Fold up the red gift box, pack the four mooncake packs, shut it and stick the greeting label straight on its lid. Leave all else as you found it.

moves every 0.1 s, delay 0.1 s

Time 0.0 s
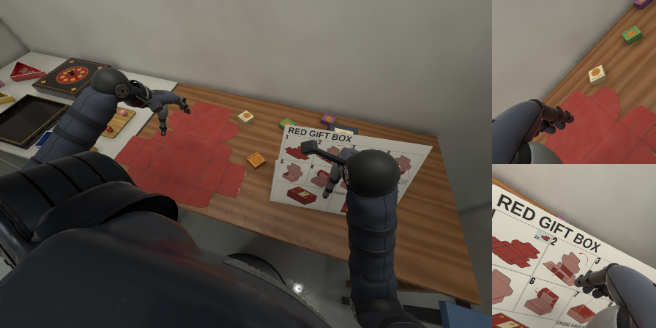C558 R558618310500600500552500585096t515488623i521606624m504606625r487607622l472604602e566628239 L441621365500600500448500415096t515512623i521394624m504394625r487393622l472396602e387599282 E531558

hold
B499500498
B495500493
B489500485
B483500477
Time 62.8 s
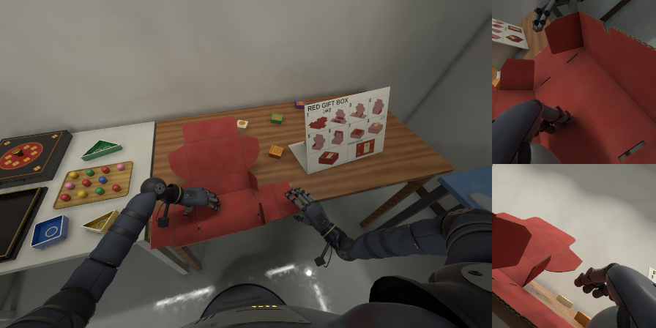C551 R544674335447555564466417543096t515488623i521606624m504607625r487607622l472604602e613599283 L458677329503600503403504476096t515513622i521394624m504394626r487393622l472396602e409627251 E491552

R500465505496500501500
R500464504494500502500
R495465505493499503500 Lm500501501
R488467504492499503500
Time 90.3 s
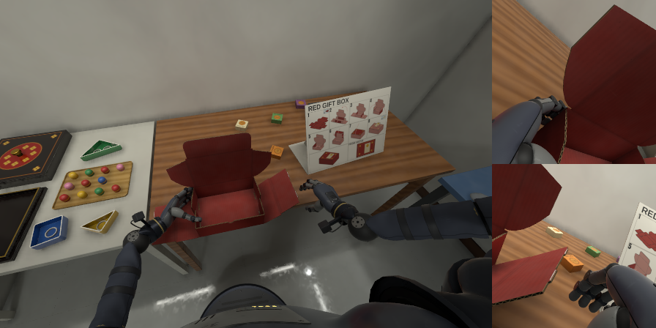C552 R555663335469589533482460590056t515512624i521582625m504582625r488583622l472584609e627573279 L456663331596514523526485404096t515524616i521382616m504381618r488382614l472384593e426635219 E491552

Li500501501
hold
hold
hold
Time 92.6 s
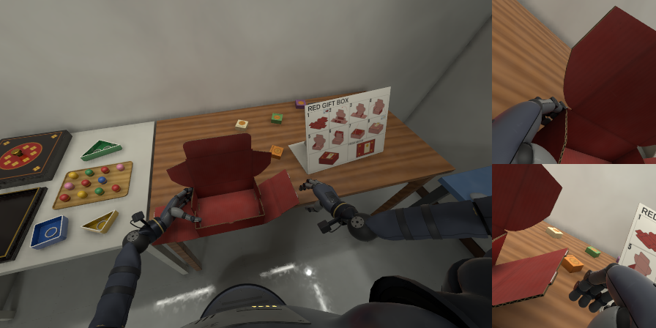C551 R554663335470589534482460590056t515512624i521582625m504582625r488583622l472584609e627573280 L456663331596514523525485404096t515524616i521382617m504381618r488382614l472384593e425635220 E491552

Lt499499500r500499500
hold
hold
hold
Lt500501500
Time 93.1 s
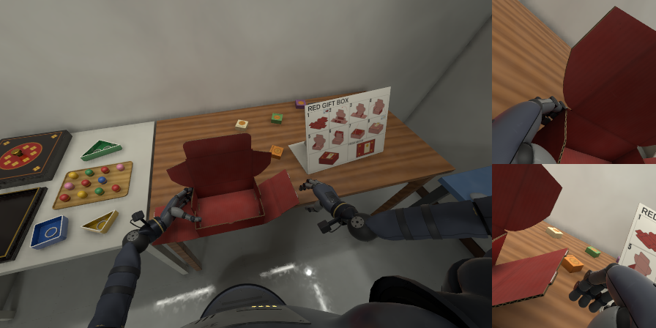C551 R554663335470589534482460590056t515512624i521582625m504582625r488583622l472584609e627573280 L456663331596514523525484405096t514523616i521383617m504381618r488381614l472384593e425635220 E491552

L501499499i500500499
hold
L501499499
Li500499501r500501500
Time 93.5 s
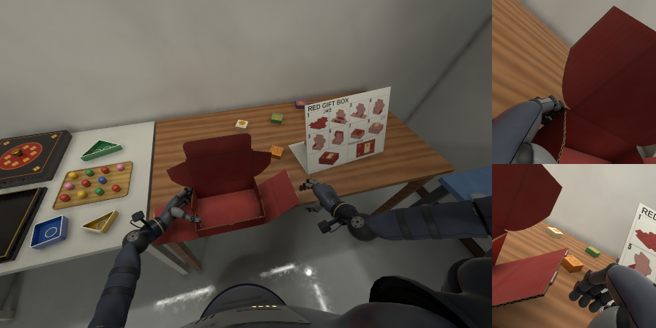C551 R554663335470589534482460590056t515512624i521582625m504582625r488583622l472584609e627573280 L457663331596514523525484405096t515524616i521383616m504381618r488380614l472384593e425635219 E491552

hold
Li500500501
R496505498500500501500
R490514496501500503500
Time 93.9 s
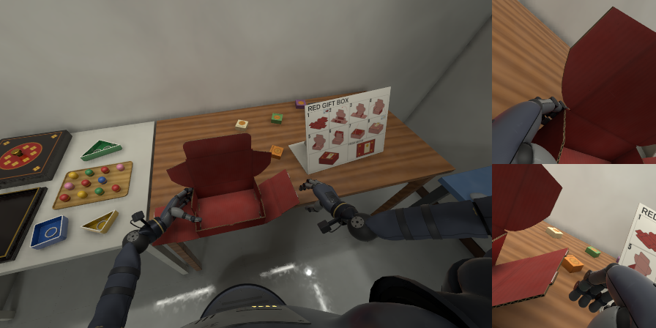C551 R554663335470589534482460590056t515512624i521582625m504582625r488583622l472584609e627573280 L457662331596514523525484405096t515525616i521381617m504381618r487381614l472384593e425635219 E491552

R485521495502500505500 Li500501501
R483522494502499505500 Lt499499500
R483510494502499504500
R483491495 Li500502500
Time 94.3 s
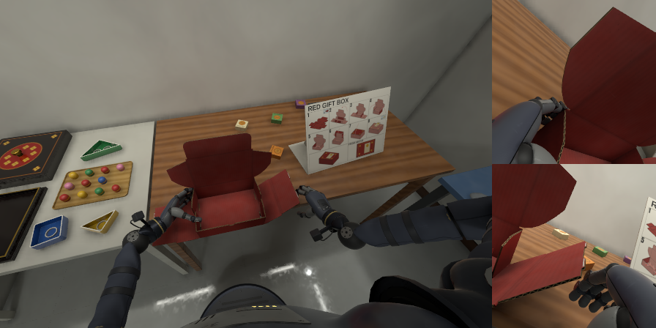C551 R548671333464586535484457589056t515512624i521582625m504582625r488583622l472584609e622580284 L457662331596514523525484405096t515524616i521381617m504381618r487381614l472384593e425635219 E491552

R483480496501499500500e500494504
R482478497502496498500
R480479498504495497500
R480479498504495497500
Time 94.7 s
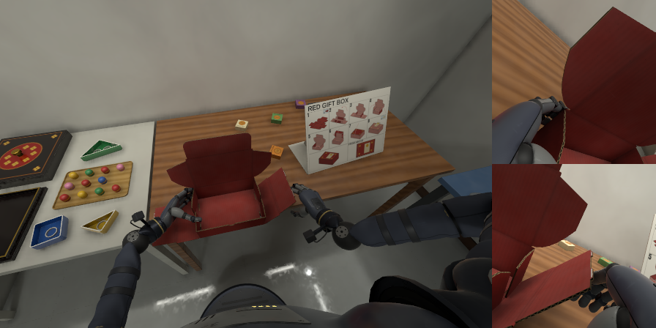C551 R540663331463585537481454587056t515512624i521582625m504582625r488583622l472584609e621580285 L457662331596514523525484405096t515524616i521383617m504381618r487381614l472384593e425635219 E491552

R479481498504494497500
R477485497505493495500
R473490497507492492500e488504516
R471494498507492491500e484506520
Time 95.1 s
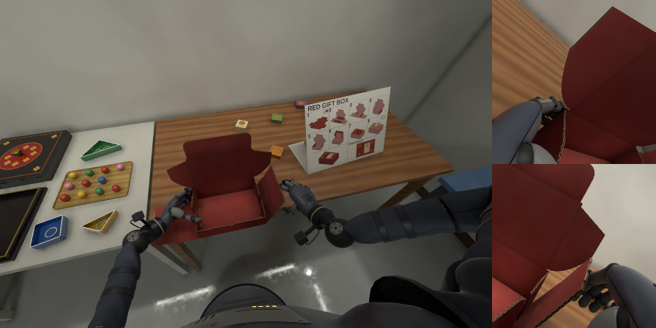C551 R532656331464585539472451582056t515512624i521582625m504582625r488583622l472584609e620580288 L457662331596514523525484405096t515524616i521383617m504381618r487381614l472384593e425635219 E491552

R471496498507492490500e482508519
R471496497508491490500e481508518
R475498498509490491500e483506516
R483502501510490491500e487504512
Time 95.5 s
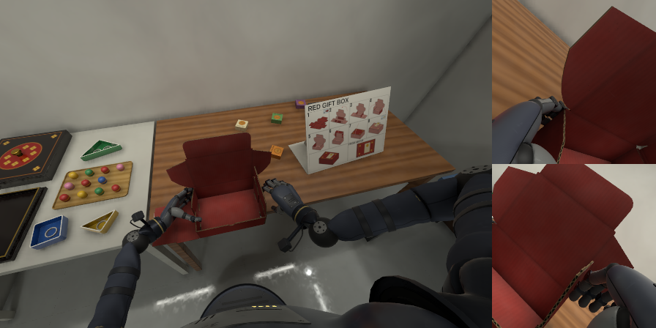C551 R518654330472585545452447570055t515512624i520582625m504582625r488583622l472584609e613582296 L457662331596514523525484405096t515524616i521383617m504381618r487381614l472384593e425635219 E491552

R488505503511489492500i501502500e490503509 Lt498500501i500500501
R490507503511488492500 Li500501501
R489508502510488492500i502503501
R489508503510488492500i502504501e495507501 Lt499500500i500503502
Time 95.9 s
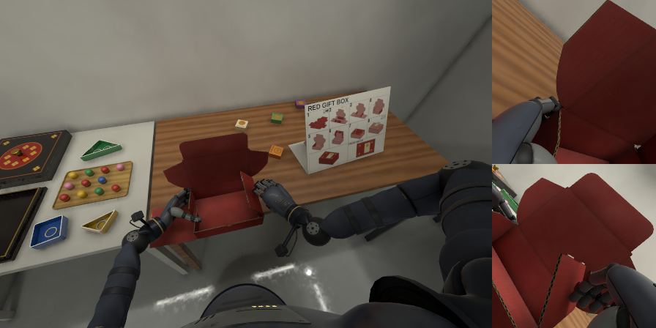C551 R513655331474580555435444552055t515512624i520580625m504582625r488583622l472584609e608584300 L456662331596514523526484405096t514525616i521380616m504381618r487381614l472384593e425635219 E491552

R489508503510488492500e496507500 Lt499500500i500504502
R490508503511488491500e494504503
R491506504508488490500i502502500
R493505504502488489500
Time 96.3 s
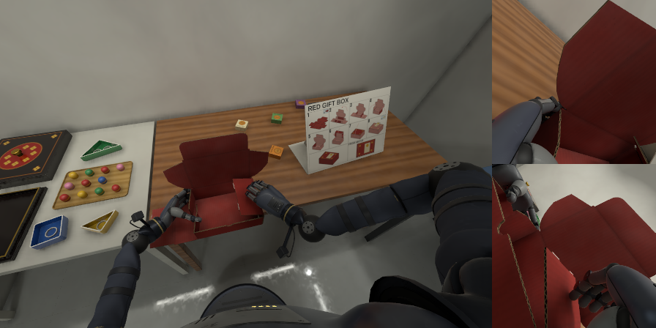C551 R509658333474574562421446530056t515512624i521584626m504582625r488583622l472584609e605586301 L456662331596514523526484405096t514525616i521382617m504381618r487381614l472384593e425635219 E491552

R495504505497488488500 Li500503502
R496504505496488487500e498485509 Lt499499499i500503501
R497504505495488487500i500499500e496484510
R497504504494488488500 Lt499499499
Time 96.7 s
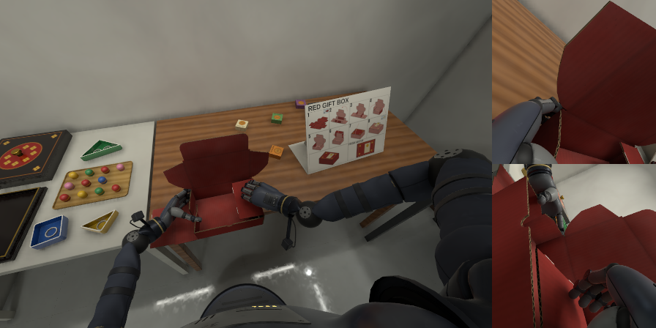C551 R507660334476579557410460518057t515512624i522585626m504582625r488583622l472584609e604581305 L457662331596514523526484405096t515525616i521382617m504381618r487381614l472384593e425635219 E491552

R496504505494488488500i500498500
R496504505493489488500i500498500e483478518 Lt501500500
R497504506493489488500i500498500e480474519
R497504506493488488500t500501500m500499500e474471521
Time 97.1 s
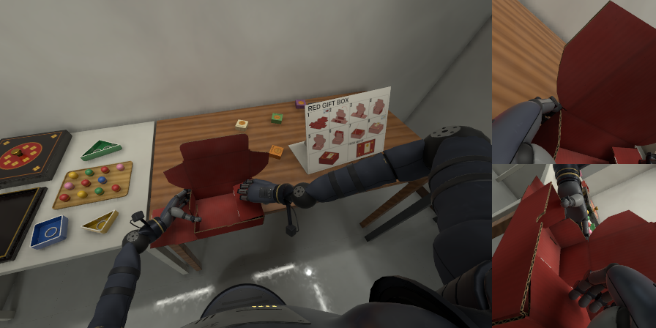C551 R506662336483588544402480502056t515512624i522583626m504582625r488583622l472584609e599572312 L457662331596514523525484405096t516524615i521384617m504381618r487381614l472384593e425635219 E491552

R498504506495489489500t500503500r500499500l500499500e472474519 L500500500i500501501
R499506505498491491500t500508500i499496500m500498500r500498500l500498500e476482514 Li500500501
R500507504500491493500t501513499i499494500m500497500e480489510
R500508503500491493500t501508499i500495500m500498500r500495500l500495500e480492509
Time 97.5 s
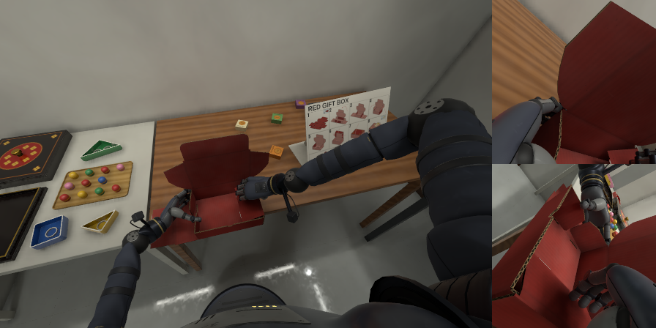C551 R505664338490592537401494487050t515516624i521581625m504581625r488582622l472583609e589563319 L457663331596514523525484405096t517524615i521382617m504381618r487381614l472384593e425635219 E491552

R501507503501494495500i500495500m500497500r500494500l500495500e486495506
R501507502t500504500i500495500m500497500r500493500l500494500 Lt499500501
R501507501t499504500i500495500m500497500l500496500
R502508501500500500500t499505500m500497500r500496500l500497500 Lt498500501i500501500
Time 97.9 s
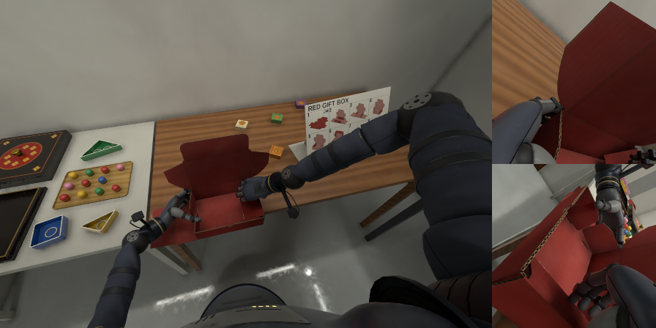C551 R506667339492593537402500479042t515520624i521577626m504577625r488575622l472577609e584561321 L457662331596514523525484405096t516524616i521382617m504381618r487381614l472384593e425635219 E491552

R503507501t500506499i500496499m500497500r500497500l500497500 Lt498499500
R503506501t501506499m500497500r500497500l500497500 Lt498499500
R503506501i500496500m500497500r500497500l500497500 Li500501500
R503507500t501504500i500496500
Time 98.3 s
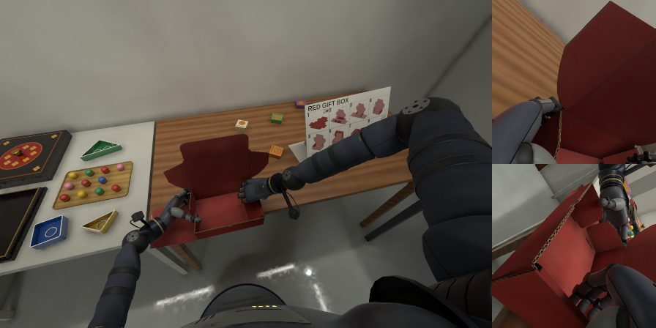C551 R506669339492593537402500479034t515525623i521574625m504574625r488571622l472573609e584563321 L457662331596514523525484405096t515524616i521382617m504381618r487381614l472384593e425635219 E491552

R503506500t501505500i500495500m500498500r500498500l501498500 Lt498500500
R503504501501501502500t501506499i500494499m500497499r500498500l501498500
R504502501503501504500t500507498i500493499m500496499r500497500l500497500
R505502500503500504500t500508498i500493499l500497500
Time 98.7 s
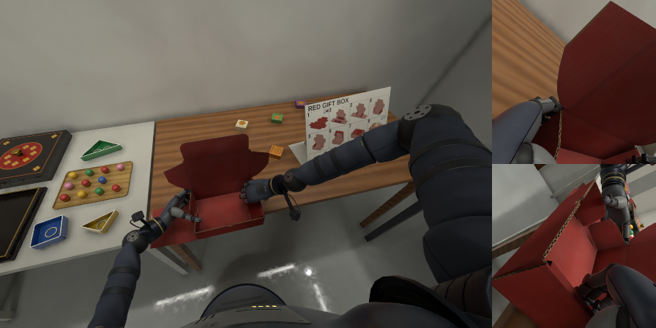C551 R508671339490592538402498480027t515529623i520571625m504571624r488569622l473571610e587566320 L457662331596514523525484405096t515524616i521383617m504381618r487381614l472384593e425635219 E491552

R505502500503500504500t500507499i500493499m500497500
R504502501503501504500t501507499i500493499m500497500r500498500l500498500 Li500499500
R504502501503501503500t501508498i500491498m500496499
R505502501503501503500t502509498i500489498m500495499r500496499l500498500
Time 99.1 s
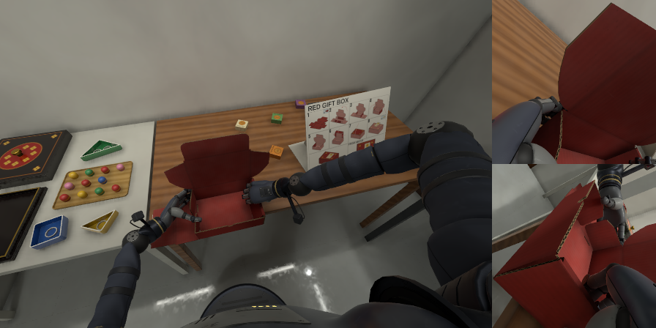C551 R509671340485590542402493480021t515533623i521569625m504569625r488567622l472568610e594572315 L457662331596514523525484405096t515524616i521382617m504381618r487381614l472384593e425635219 E491552

R505503501502501504500t502511497m500495499
R506503501502501504500t502512497i500489498m500495499r500496499l500498500
R506503501503500503500t503514496i500488497m500494499
R504503501504500501500t503514496m500493498r500496499l500498500
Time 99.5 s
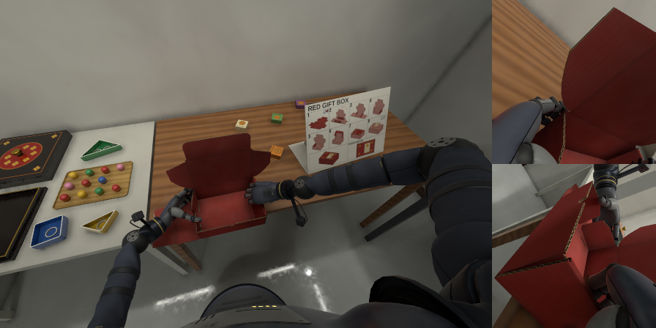C551 R511671340481587545403489480019t514533623i521568625m504567625r487566622l472566610e599578310 L457662331596514523525484405096t515524616i521382617m504381618r487381614l472384593e425635220 E491552

R502503501505501500500t503515495i499486496
R501503500505501501500t503517494i499485496m501492497r500495498
R501503500504500501500
Rt504519493i500485496
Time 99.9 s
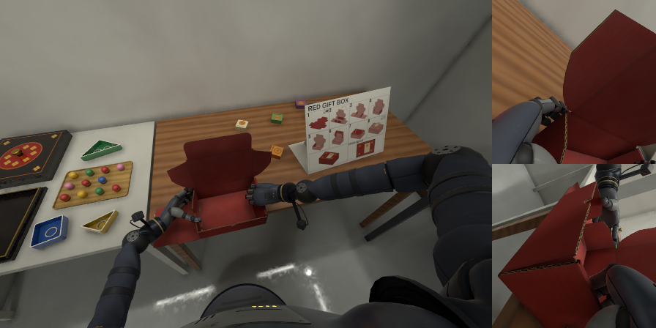C551 R511671340480584551403489480018t514533623i521567625m504567625r487565622l472564610e602581307 L457662331596514523525484405096t515524616i521382617m504381618r487381614l472384593e425635220 E491552

Rt504520493m500492497
Rt504521492i499484495m500491497r501497499 Lt499500500
Rt504522492i499483495
R502502501t504524491
R503502502500500500500
R504501502500499500500t505525490i499482494m500490496
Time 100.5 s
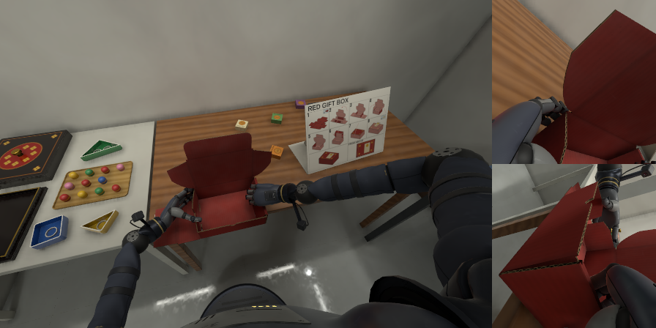C551 R511671340480583552403489479018t514533623i521567625m504566625r488564621l472564610e602581306 L457662331596514523525484405096t515524616i521382617m504381618r487381614l472384593e425635220 E491552

R504500502t505526489i499481493r500496499
R503500502t505528488i499479493m500488495l500498500
R502500501500500500500
R501501501
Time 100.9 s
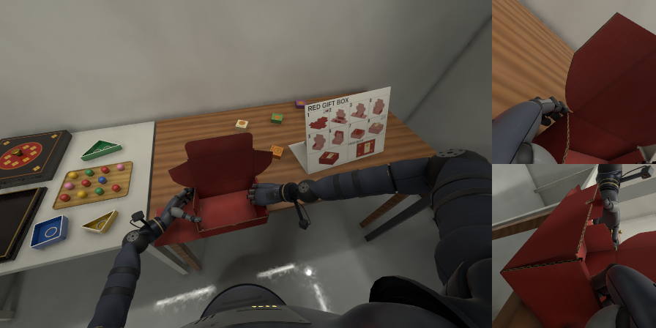C551 R512671340479583551403490478016t515535623i520566625m504565625r487564621l472564610e603581305 L457662331596514523525484405096t515524616i521382617m504381618r487381614l472384593e425635219 E491552

Rt504525489i500483494r501496499
Rt504525489i500484495m501490496l500498500 Lt498500500
Rr500496499l501496499
hold
